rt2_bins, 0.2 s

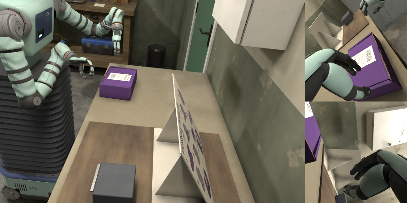R 347 -141 131, 44 -66 -61, 79 -4 61, 21, tips 12 22 104, 18 56 106, 3 56 105. L 430 124 158, 2 -6 -100, -29 96 -7, 35, tips 13 -15 104, 18 -63 105, 3 -63 105. Base. Camera 632 -1162 657, 2 85 -53, 99 4 10

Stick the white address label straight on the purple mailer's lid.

0 128 128 129 128 128 128 189 128 128 128 128 128 128 128 128 128 128 153 135 126 127 140 142 128 128 128 128 128 128 128 128 128 128 128 128
